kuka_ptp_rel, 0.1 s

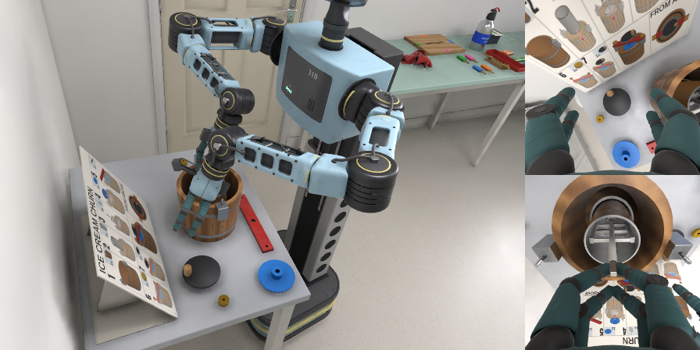R joints 95 18 -100 115 70 -86 19, 414 -4 220, 36 -5 -93, 17 99 2, 1, tips 18 -7 130, 19 10 131, -19 5 130, -19 -4 131. L joints 96 46 -101 110 73 -69 118, 523 139 229, 36 -8 -93, -62 -77 -17, 100, tips 19 58 131, 19 -58 131, -19 -58 131, -19 59 131. Torso joints 771. Base. Camera 797 737 952, -47 -59 -66, -84 53 12

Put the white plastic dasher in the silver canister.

R: PTP_REL {A1 -0.03, A2 0.05, A3 -0.03, A4 0.18, A5 -0.06, A6 -0.03, A7 0.13}
R: GRIP(0.0)
